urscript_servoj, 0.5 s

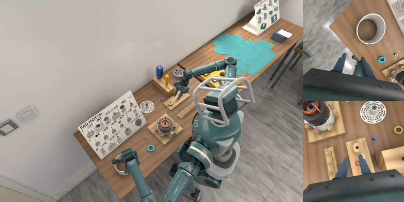R joints 86 75 -97 120 -82 58 -32, 396 -230 869, 13 44 -89, 96 -28 0, 31. L joints 122 93 -109 122 -85 102 -128, 320 414 961, 0 0 -100, 39 -92 0, 43. Torso joints 335. Base. Camera -11 625 2147, 35 -46 -82, -83 -56 -4
servoj([1.4991, 1.3011, -1.6877, 2.1021, -1.4297, 1.0060, -0.5640]) # right
rq_move(183) # right
servoj([2.1318, 1.6270, -1.9073, 2.1218, -1.4779, 1.7780, -2.2334]) # left
rq_move(156) # left
set_torso([0.335])
set_base([0.000, 0.000, 0.0000])

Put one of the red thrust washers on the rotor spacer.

servoj([1.4279, 1.2998, -1.7151, 2.0415, -1.4542, 0.9471, -0.6573]) # right
